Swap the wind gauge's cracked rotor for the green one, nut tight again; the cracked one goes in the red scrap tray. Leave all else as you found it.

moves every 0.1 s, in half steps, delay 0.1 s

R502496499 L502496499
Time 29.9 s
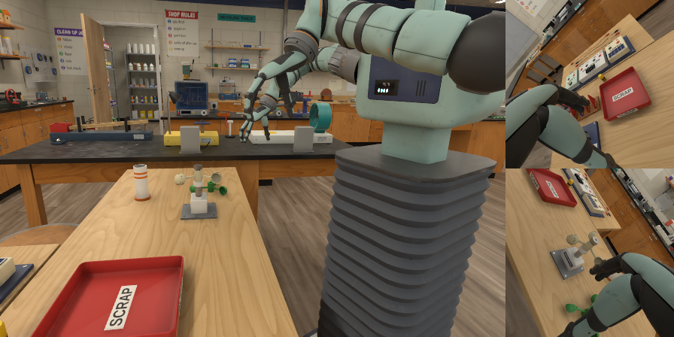C516 R501545497500600500415500447081t513490603i518589604m503590605e555474569 L506512388500600500585500553080t513510603i518411604m503410605e570488343

B501498496
B504493486
L501498502 B508485472
B511478458
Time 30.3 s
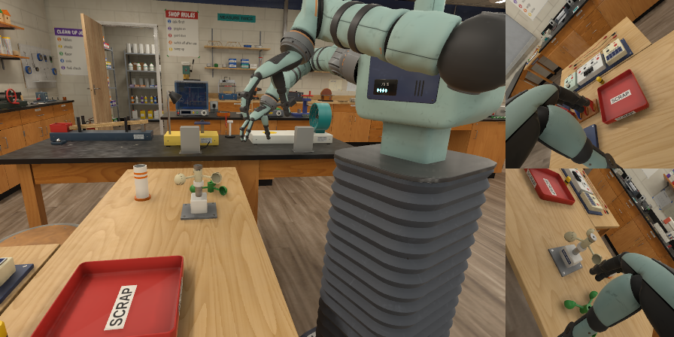C516 R501544502500600500413500451081t513490603i518589604m503590605e557474573 L501512393500600500587500549080t513510603i518411604m503410605e562488347

B513472447
R496502507 B515467439
B517464432
B518462428
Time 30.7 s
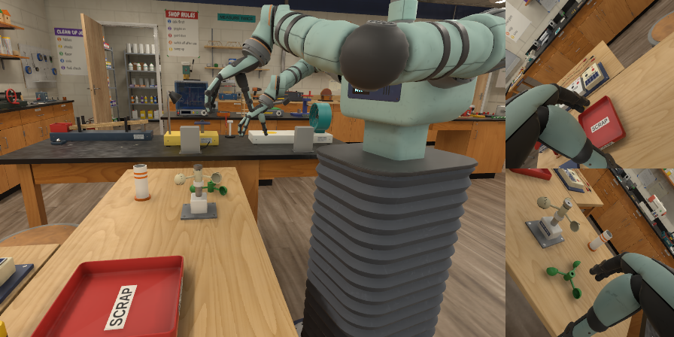C516 R499545531500600500405500467081t513490603i518589604m503590605e568474589 L479512424500600500595500533080t513510603i518411604m503410605e532488366

B518461428
B517463430
B516466435
B514470444
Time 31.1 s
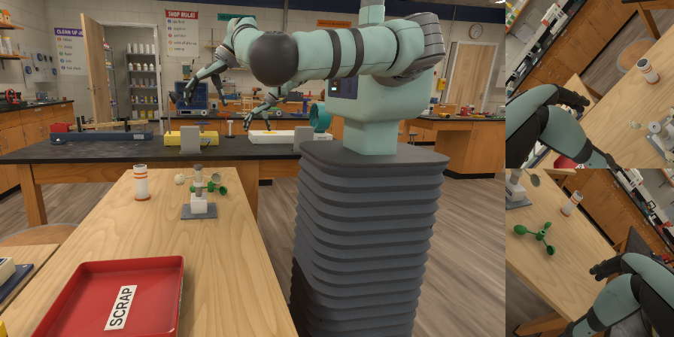C516 R504545563500600499401500488081t513490603i518589604m503590605e585474605 L462512462500600500599500512080t513510603i518411604m503410605e501488394

L506496493 B512476455
B509482466
B505489480
hold
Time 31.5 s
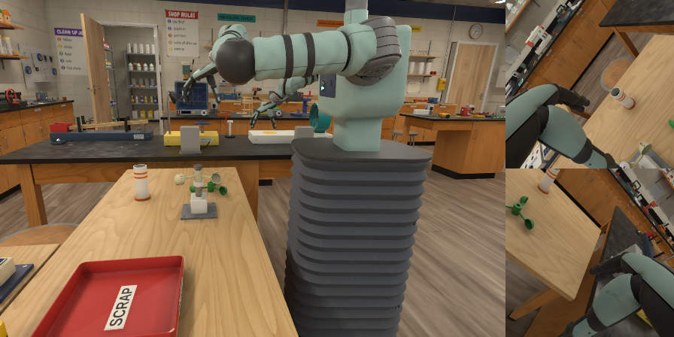C516 R510545578500600499400500499081t513490603i518589604m503590605e594474611 L457512483500600500600500501080t513510603i518411604m503410605e489488410

hold
hold
hold
hold
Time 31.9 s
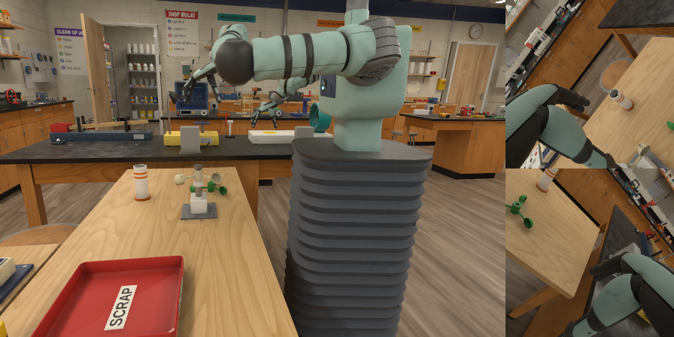C516 R510545577500600500400500499081t513490603i518589604m503590605e594474611 L458512482500600500600500501080t513510603i518411604m503410605e489488410

hold
hold
hold
hold
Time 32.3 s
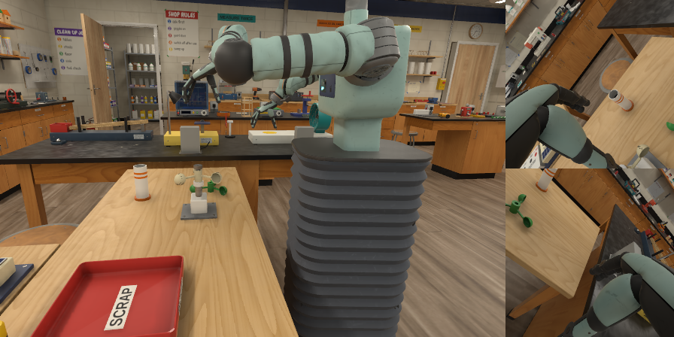C516 R510545578500600499400500499081t513490603i518589604m503590605e594474611 L458512483500600500600500501080t513510603i518411604m503410605e488488411

hold
hold
Ri501500500m501500500
Ri502500500
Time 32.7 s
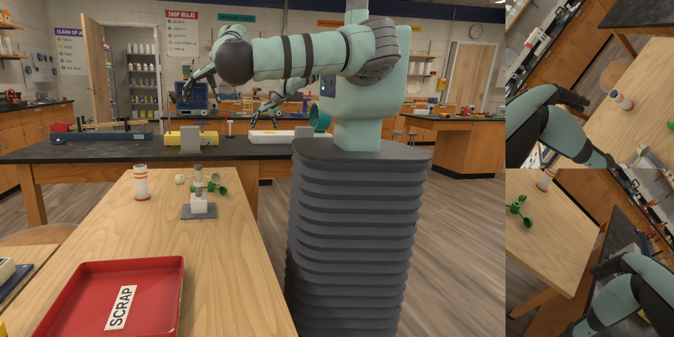C516 R510545578500600499400500499081t513490603i518589604m504590605e594474611 L458512482500600500600500501080t513510603i518411604m503410605e488488411

Rm502500500
hold
hold
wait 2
R486498492t500503501i500494501m500496500e480510507 L503502482
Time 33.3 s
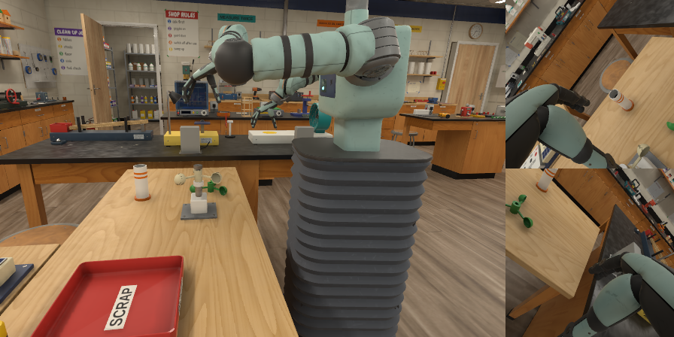C516 R510545578500600499400500499081t513490603i520589604m505590605e594474611 L458512482500600500600500501080t513510603i518411604m503410605e489488410

R466502481t500509501i500488501m500491500e453522515 L503506464
R443506465t500511501i500486501m500488500 L501512438
R427506454t500512500i500490500m500488500 L500516421
R438502461t500506500i500496500m500495500 L500514428
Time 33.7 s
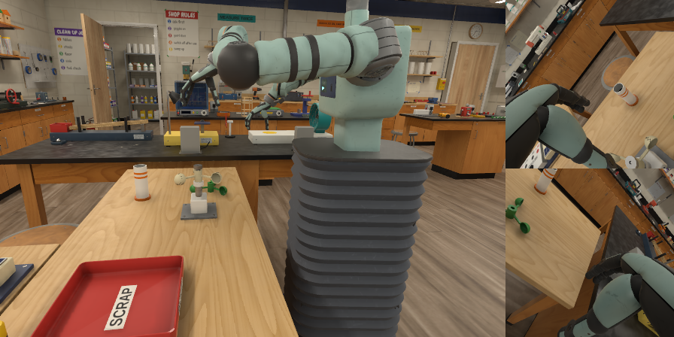C516 R498547571501600499400501499063t513501605i520575606m505578605e574474615 L458515471500600500600500501080t513510603i518411604m503410605e492492399

R457498474501502502500t500504500i500498500m500495500e437504502 L502510445
R467498475500500502500t500506500i500497500e474572506 L505508456
R469500469t501520499i500490500m500490499e470586505 L509506459e511508482
R459502458t500505500i500498500m500498500e452594496 L504510445e528524456
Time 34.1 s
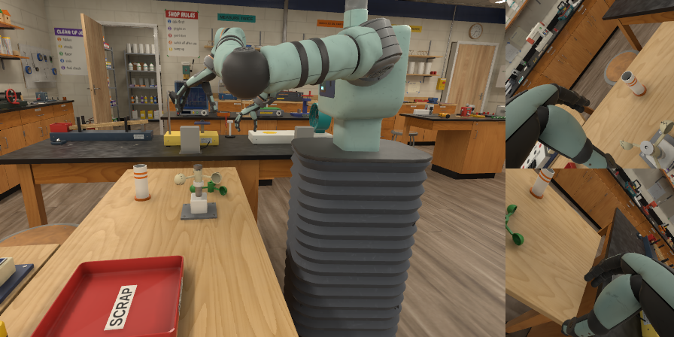C516 R489548565500600500400500500049t513509605i520570606m505572605e564482616 L458518460500600500600500501080t513510603i518411604m503410605e496495389

R442504438t500497500i500502500m500501500 L500518419e546532435
R435500415 L499520401e558526426
R440500404 L500526395e565526426
R451496401t500497500 L502522397
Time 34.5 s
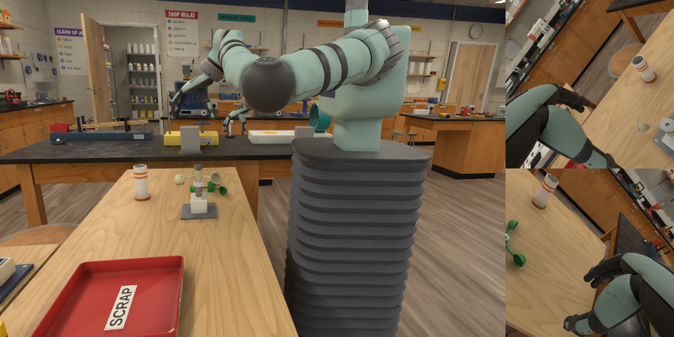C516 R476549549501600500400501499052t513507605i520572606m505573605e545506609 L457523440500600500600500501080t513510603i518411604m503410605e508501374

R464496400 L505520402
R472496400 L506520404
R478496399 L504522404
R481496396 L502522405e569506456
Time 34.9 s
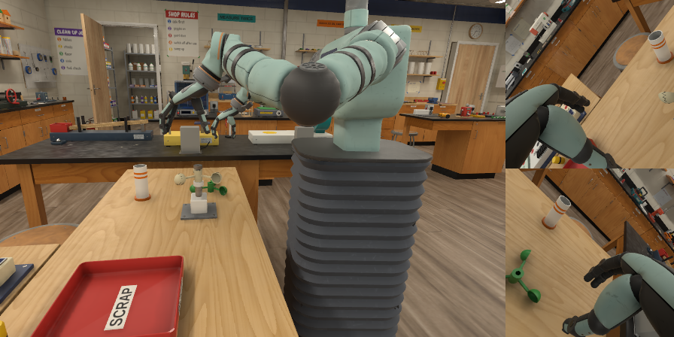C516 R468549526500600500400500499054t513506605i520572606m505573605e525519593 L458528418500600500600500501080t513510603i518411604m503410605e524502360

R484496395 L501520409e562504466
R483494397 L502516426
R483494397 L503508449
R485496397 L503504474
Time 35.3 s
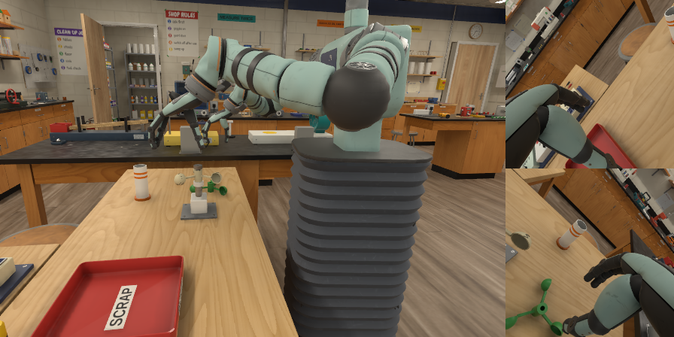C516 R464549503500600500400500499054t513506605i520572606m505573605e510524572 L457532402500600500600500501080t513510603i518411604m503410605e536502354

R485496399 L502498492
R485496399 L502496500
R485496399
R484496401
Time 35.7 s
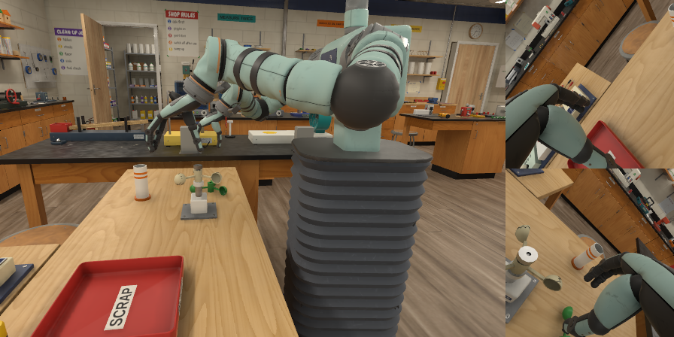C516 R460549479500600500400500499054t513506605i520572606m505573605e502525549 L457532400500600500600500501080t513510603i518411604m503410605e537502353

R487496408
R488496425e485478430
R493496449e488478451
R497496472
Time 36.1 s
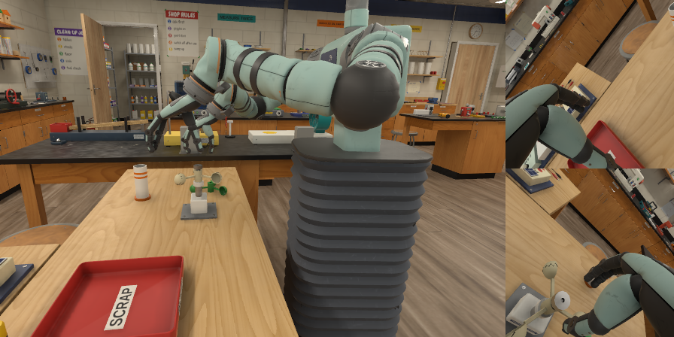C516 R457548462500600501400500499054t513506605i520572606m505573605e499521533 L457532400500600500600500501080t513510603i518411604m503410605e537502353

hold
R500496502
hold
R501498502
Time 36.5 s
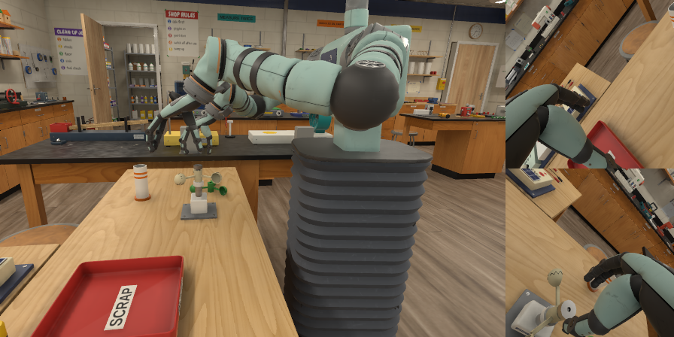C516 R457548460500600500400500499054t513506605i520572606m505573605e499520532 L457532401500600500600500501080t513510603i518411604m503410605e537502353

L502498500
hold
R503494505 L503496503
R505494505
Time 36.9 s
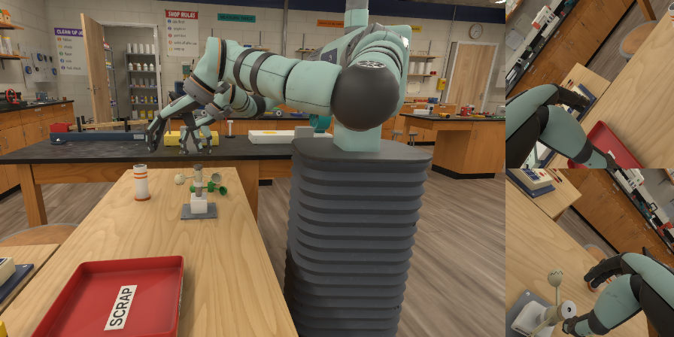C516 R457548461500600500400500499054t513506605i520572606m505573605e499520532 L457532400500600500600500501080t513510603i518411604m503410605e537502353

L503494503
hold
hold
R501512504t500502500i500498500m500497500
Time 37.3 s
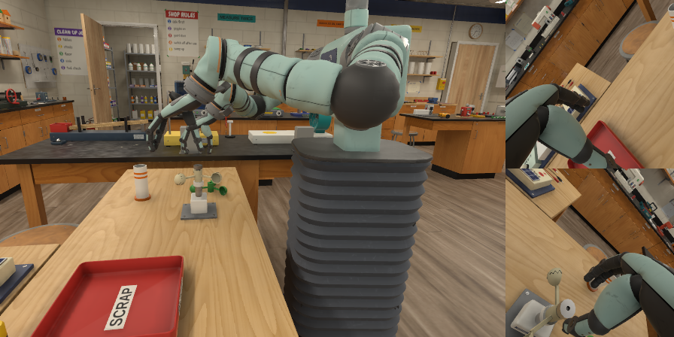C516 R457548461500600500400500499054t513506605i520572606m505573605e499520533 L458532401500600500600500501080t513510603i518411604m503410605e537501353

R500528506t500504500i500496500m500495500
R501536511m500495500
R501538513t500504500i500496500m500495500
R499534510t500504500i500495500m500495500
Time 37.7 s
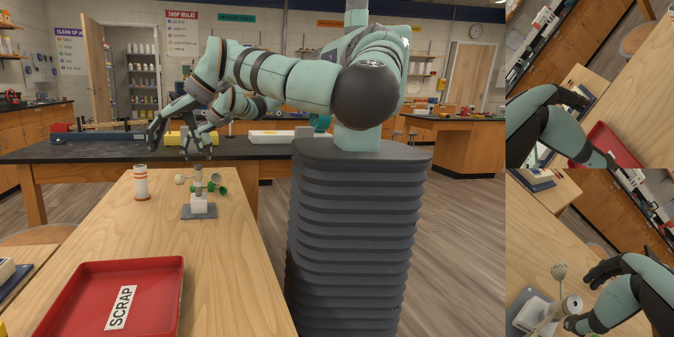C516 R457556462500600500400500499046t513510605i520568606m505568605e500523535 L458532401500600500600500501080t513510603i518411604m503410605e537502353

R500528508t500504500i500495500m500495500
R503516505t500504500i500495500m500495500
R503502503t500504500i500494500m500495500
R501496502t500504500i500494500m500495500
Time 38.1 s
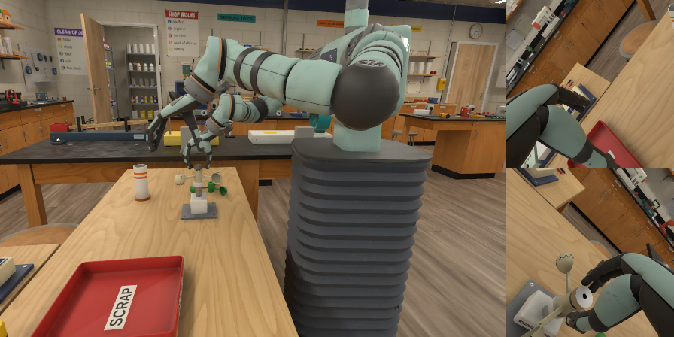C516 R457560463500600500400500499035t513514605i520562606m505562605e501524536 L458532401500600500600500501080t513510603i518411604m503410605e537502353

Rt500505500i500494500m500495500
Rt500505500i500494500m500495500
Rt500505500i500494500m500495500
Rt500505500i500499500m500495500
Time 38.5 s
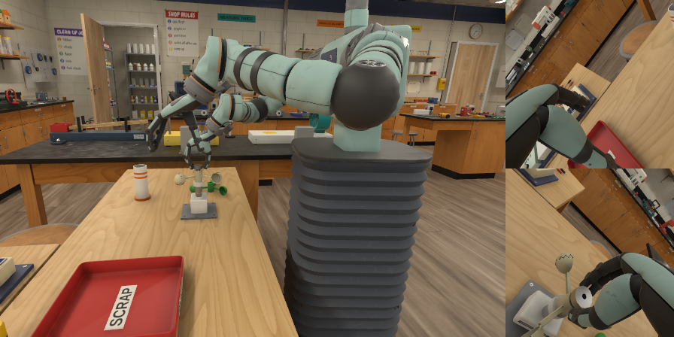C516 R456560463500600500400500499024t513519605i520556606m505556605e501524536 L458532400500600500600500501080t513510603i518411604m503410605e537502353

Rt500505500i500500499m500495500
Rt500506499i500494499m500498499
Rt501516495i499488497m500493497
Rt502523491i498484495m499489494
Rt501522492
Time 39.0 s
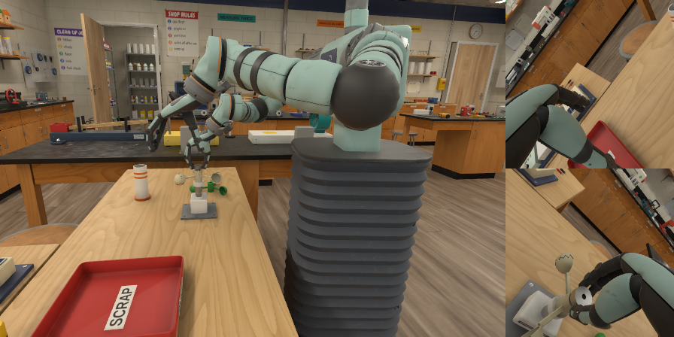C516 R456560463500600500400500499019t514523604i521555606m505554605e501524536 L458532400500600500600500501080t513510603i518411604m503410605e537501353

Rt501523492i497485495m499488495
hold
R503496503500490500500
R503496503500474500500t502526490i497484495m500487495
R503496503500464500500t502529488i497482494m500486494
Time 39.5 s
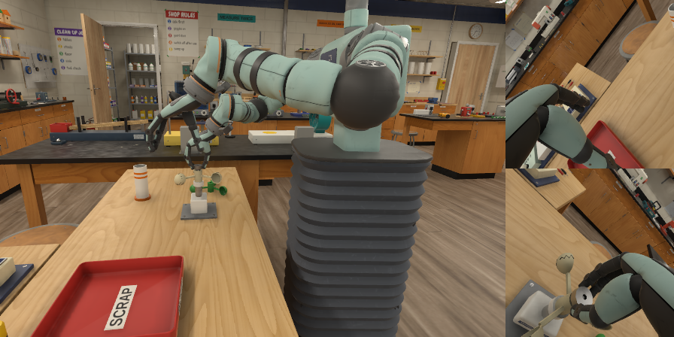C516 R456560463500600500400500493018t514523604i520554606m504553605e501523538 L458532400500600500600500501080t513510603i518411604m503410605e537501353

R501496502500458500500t501531487i498481493m500485493e485478533
R501496502500458500500i498480492
R502496500500458500500t498531486
R505496497500458500500m500488494
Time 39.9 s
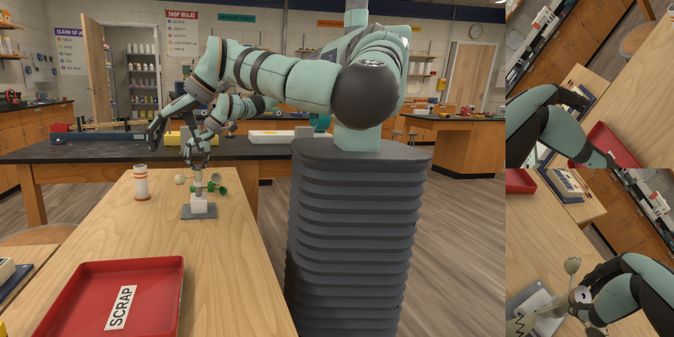C516 R456560464500600500407500464016t514524604i520554606m505550604e498519545 L457532401500600500600500501080t513510603i518411604m503410605e537501353

R505496497498458500500
R505496497499458498500
R505496495500458500500i498479492m500491495
R507496496500442500500
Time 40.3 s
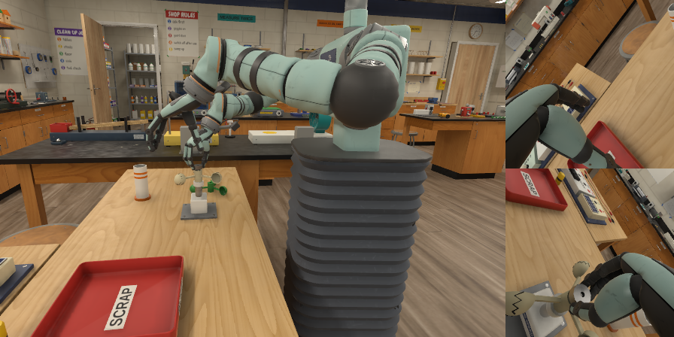C516 R456561464500600500422500437015t517524604i519555606m505549604e497516550 L457532401500600500600500501080t513510603i518411604m503410605e537501353

R509498496500412498500
R509498496500394498500t498529487
R507496498499390498500t505527488m499486493
R506496500499390498500
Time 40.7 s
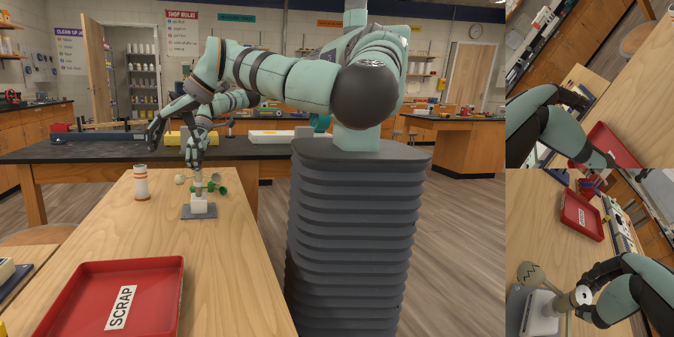C516 R456561463500600501478501403014t506526603i524552606m506553605e494510548 L457532400500600500600500501080t513510603i518411604m503410605e537501353

R506496501498390500500t512527488i493483493m498484493
R506494501498414500500
R506494501500458500500t513528488
Rt512530487m499487494
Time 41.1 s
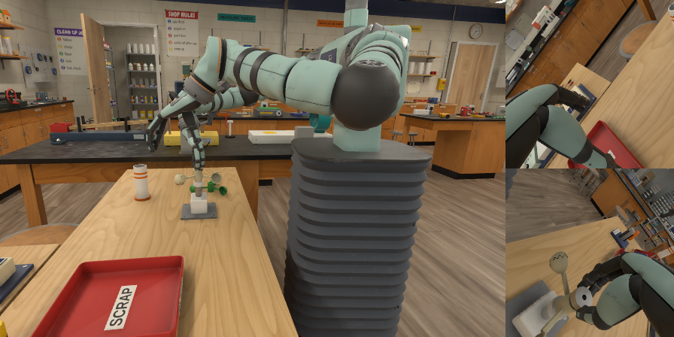C516 R456561462500600499545499411016t508524604i519553606m506551604e492508535 L457532400500600500600500501080t513510603i518411604m503410605e537501353

hold
hold
R506496501500510500500t505517495i499490497m499494497
R509496498502518500500t499500500i500499500m499500500
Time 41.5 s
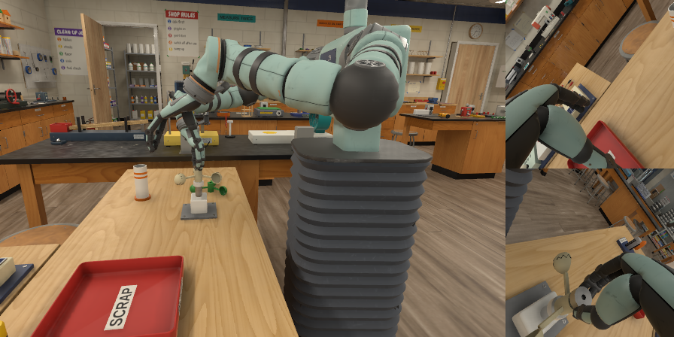C516 R456560462500600500546500411016t510523604i519553606m506551604e492508535 L457532400500600500600500501080t513510603i518411604m503410605e537501353

R509496496502520500500t499499500i500501500m500501500
R508496494500520500500t500500499i500502500m501502500
R506498493500520500500t501501499i500503500m501503500
R504498491500520500500t502501499i500504500m500504500
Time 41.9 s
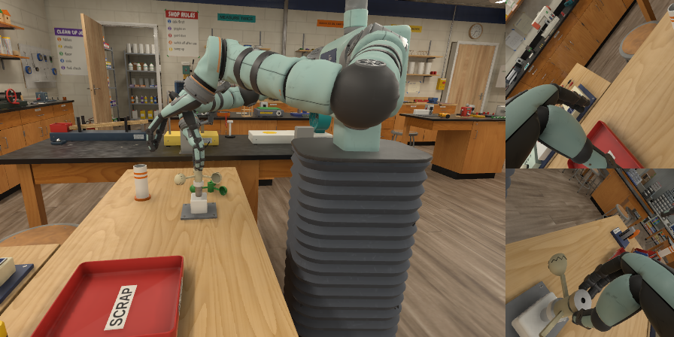C516 R457560461500600501532501405023t507518604i519554606m506552604e492509538 L458532401500600500600500501080t513510603i518411604m503410605e537501353

R494496484500520500500t504497500i500509500m500509501
R485496478498520500500t506495500i500510500m500511501
R490496468498520500500t506497500i501508499
R501496465500520502500t505500500m500505500
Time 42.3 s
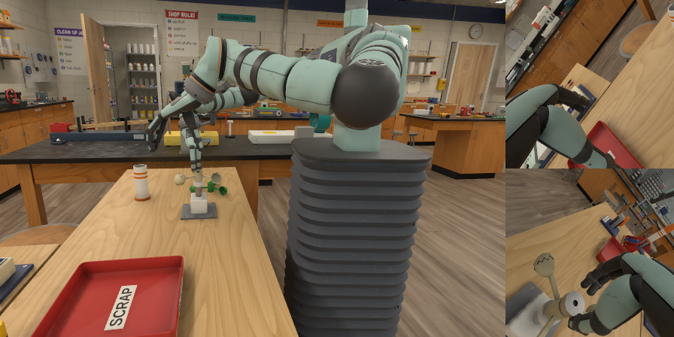C516 R454560457500600500519500402041t511509604i519563606m506562605e492509535 L458532401500600500600500501080t513510603i518411604m503410605e537501353

R516498469500520502500t505505500
R530496479500522500500t506508500
R535496499500522500500t509508500m500501500
R533496517500522502500t512504501
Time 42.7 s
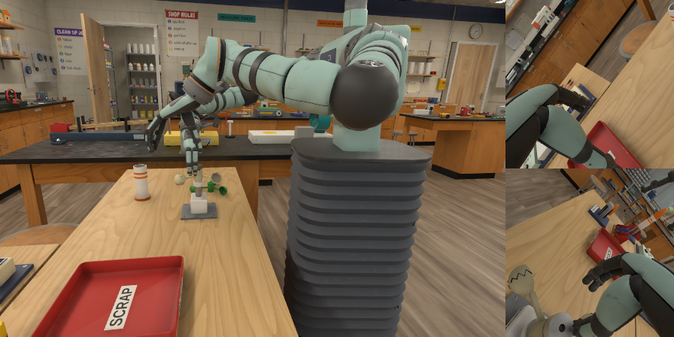C516 R457560451500600501504501400039t508514603i520566605m506565605e492509537 L457532400500600500600500501080t513510603i518411604m503410605e537501353

R517498531498522500500t509499501
R498498539498520500500t502498501
R483498535500520500500t497498500
R473498524500520500500t495498500
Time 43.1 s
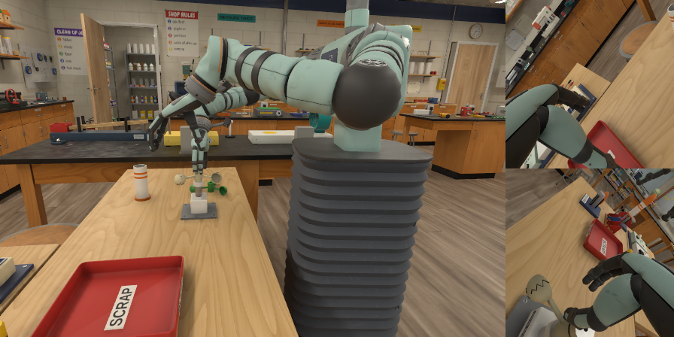C516 R459560458500600500489500401038t518515604i520566605m506566605e493509546 L458532401500600500600500501080t513510603i518411604m503410605e537502353

R469496509500518500500t494498500
R466496495500518500500t493500500
R472496480500520500500t492503500
R485496469500520502500
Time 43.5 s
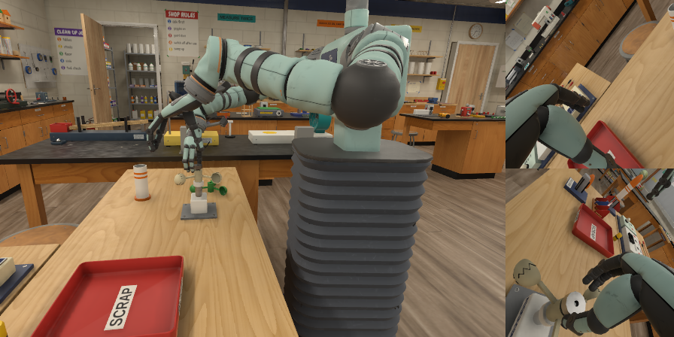C516 R452560459500600501475501403045t513508605i520566605m506566605e492508543 L458532401500600500600500501080t513510603i518411604m503410605e537502353

R503496466500518502500t498507499
R518496470498518501500t501507500
R531494485498520501500t504505500
R534496503500520500500t506502500
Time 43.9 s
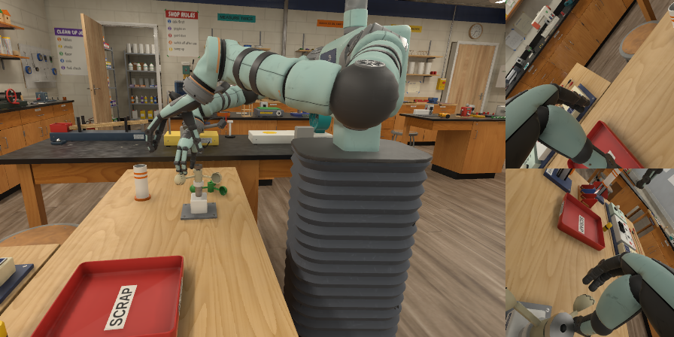C516 R452560452500600500461500408038t506516604i520566605m506566605e492508541 L457532400500600500600500501080t513510603i518411604m503410605e537501353

R526498521500520500500t507498500
R514498535500520500500t506495501
R500498539500520500500t504492501
R488500540500518500500t500490501
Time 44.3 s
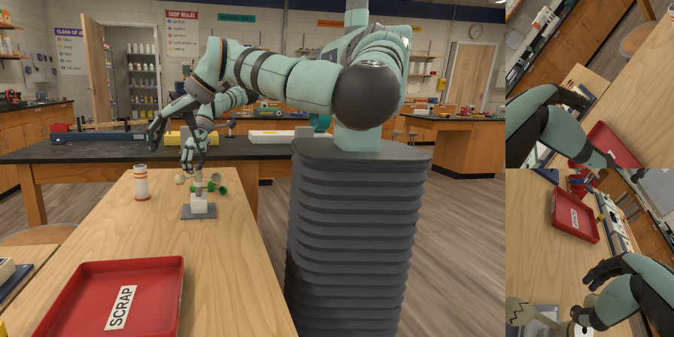C516 R457560456500600500448500415033t517521603i520566605m506566605e493508547 L458532400500600500600500501080t513510603i518411604m503410605e537502353

R474500528500518500500t496490501
R465498514500520502500t492493501
R464496495500520502500t492498500
R472496478500518500500t493503500
